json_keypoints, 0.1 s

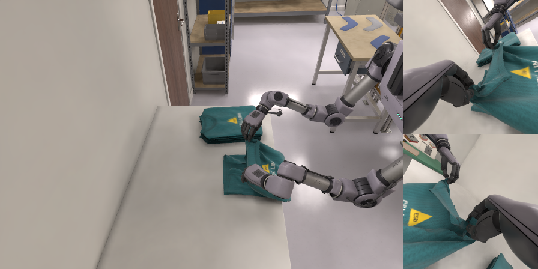R 585 -134 935, 23 30 -93, 57 73 38, 0, tips 15 47 120, 22 63 126, 5 62 126, -11 55 123, -30 55 110. L 586 128 935, 23 -30 -93, -57 73 -37, 0, tips 14 -49 119, 22 -60 126, 5 -61 126, -11 -53 122, -30 -55 109. Base. Camera 665 865 1868, 12 -73 -67, -99 -11 -6
{"right": {"points": [557.7, -169.6, 1046.1, 579.7, -141.4, 931.1, 591.2, -126.6, 938.8], "thumb": [15.5, 46.8, 120.3], "index": [21.8, 62.7, 125.9], "middle": [5.0, 61.6, 125.8], "ring": [-11.5, 55.1, 122.7], "little": [-29.8, 55.3, 109.5]}, "left": {"points": [558.4, 163.4, 1046.0, 579.8, 134.8, 931.0, 591.2, 120.2, 938.5], "thumb": [13.5, -49.3, 119.5], "index": [21.6, -60.3, 125.6], "middle": [5.0, -61.3, 125.9], "ring": [-11.3, -53.5, 122.1], "little": [-29.6, -54.6, 109.4]}, "base": [0.0, 0.0, 0.000]}

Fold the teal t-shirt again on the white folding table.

{"right": {"points": [579.9, -167.6, 1030.2, 600.2, -142.0, 914.3, 611.8, -127.3, 921.3], "thumb": [21.3, 77.1, 101.4], "index": [19.8, 35.4, 113.8], "middle": [5.0, 46.7, 118.9], "ring": [-11.6, 53.2, 122.0], "little": [-30.0, 55.2, 109.5]}, "left": {"points": [579.7, 160.3, 1029.9, 600.5, 135.0, 914.1, 612.0, 120.2, 921.1], "thumb": [21.1, -76.8, 100.9], "index": [19.7, -33.9, 113.4], "middle": [5.0, -46.6, 118.9], "ring": [-11.4, -53.4, 122.1], "little": [-29.8, -54.5, 109.4]}}
